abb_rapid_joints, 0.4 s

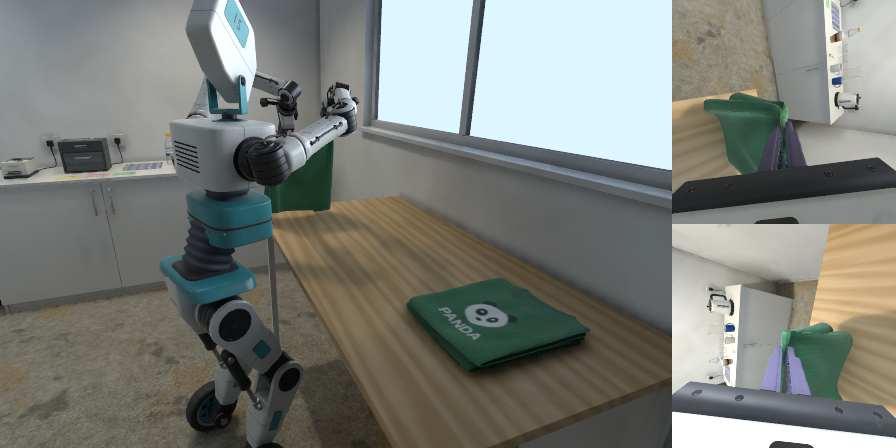R joints 106 -8 -84 44 -67 58 -109, 598 220 1146, 26 69 -67, -23 -63 -74, 8. L joints 147 26 -124 113 103 -107 43, 422 284 1147, 26 69 -67, 24 63 74, 7. Torso joints 335. Base. Camera -437 -1062 1338, 61 71 -34, 76 -65 0
T_ROB_R: MoveAbsJ [106.1,-7.6,-84.3,43.9,-67.1,58.0,-108.7], vmax, fine, tool0;
T_ROB_R: g_MoveTo 8.0;
T_ROB_L: MoveAbsJ [147.2,25.8,-123.6,113.0,102.7,-107.0,43.5], vmax, fine, tool0;
T_ROB_L: g_MoveTo 6.9;
Set_torso [335.2];
Set_base [0.0,0.0,0.0];

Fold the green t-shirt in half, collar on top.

T_ROB_R: MoveAbsJ [105.0,-1.0,-85.8,54.5,-68.5,56.2,-105.4], vmax, fine, tool0;
T_ROB_R: g_MoveTo 7.8;
T_ROB_L: MoveAbsJ [145.5,22.5,-122.0,114.1,105.6,-105.8,48.9], vmax, fine, tool0;
T_ROB_L: g_MoveTo 4.3;
